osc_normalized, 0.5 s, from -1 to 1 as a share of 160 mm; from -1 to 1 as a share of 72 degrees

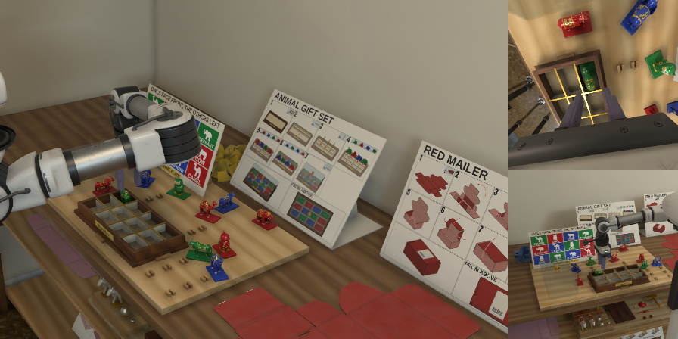R 661 232 102, 0 0 -100, 100 0 0, 37. Base. Camera -77 -1132 913, 58 68 -44, 78 -62 5

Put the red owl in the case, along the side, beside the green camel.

[0.240, -0.709, 0.030, 0.002, -0.002, -0.042, 0.29, 0.000, 0.000, 0.000]
